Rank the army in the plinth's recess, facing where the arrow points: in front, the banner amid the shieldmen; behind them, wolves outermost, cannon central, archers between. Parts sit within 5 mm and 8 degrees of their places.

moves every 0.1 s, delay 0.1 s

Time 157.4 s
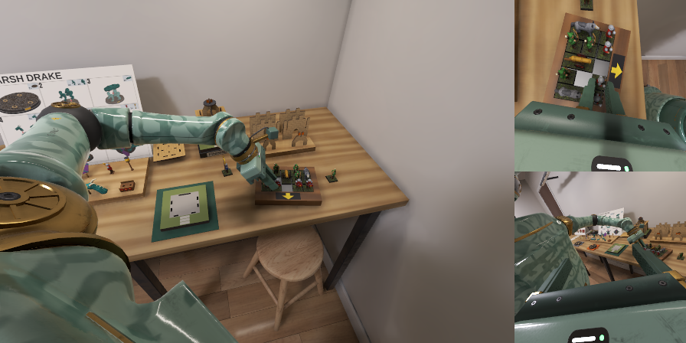C544 R570545264414507550551512585110e610581176 L512623364557582499499500400019e417556336 E541544

L501477500
L504478501500499500510
L514480505500498501500
L527483509500497503500
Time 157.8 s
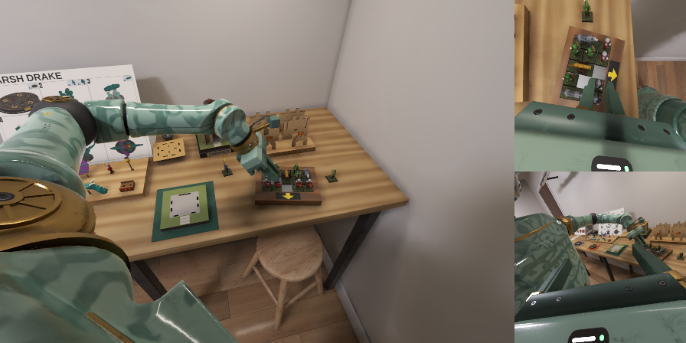C544 R570545264414507550551512585110e610581176 L513613365557582500500500400029e418554337 E541544

L539487513500495505500
L547492515499493505500
L550498517499493506500
L550503517500493506500
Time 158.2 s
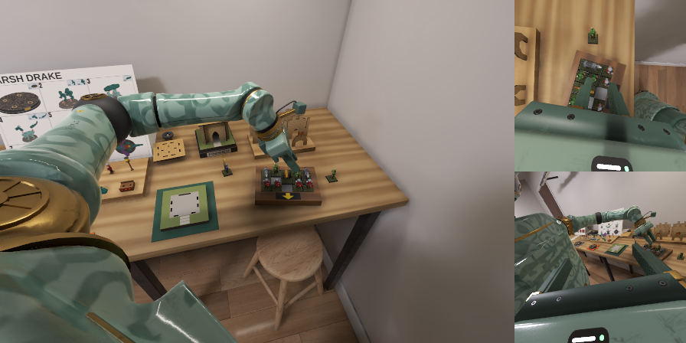C544 R570545264414507550551513585110e610581176 L531608371551586503508499400029e439557344 E541544

L548508516500493505500
L544513514500493505500
L531516510501495504500
L518517506501497502500
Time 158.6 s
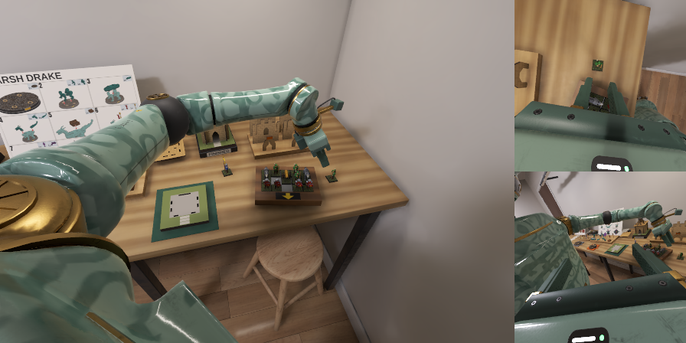C544 R570545264414507550551513585110e610581176 L551613377543590507517499402029e462558344 E541544

L508513504
L503509502
hold
hold
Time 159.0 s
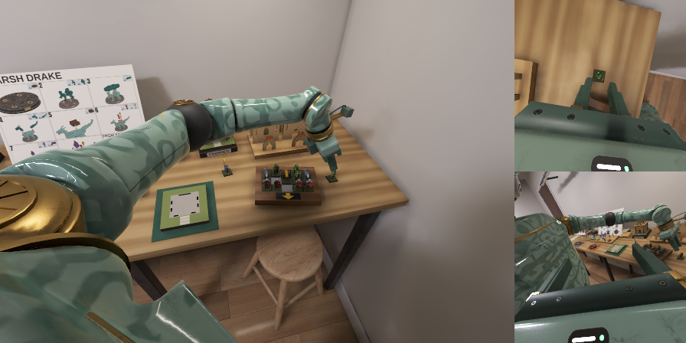C544 R570545264414507550551512585110e610581176 L554618379542591508519500402029e466560343 E541544

hold
hold
hold
L502507499500497500500
L504514499500495500500
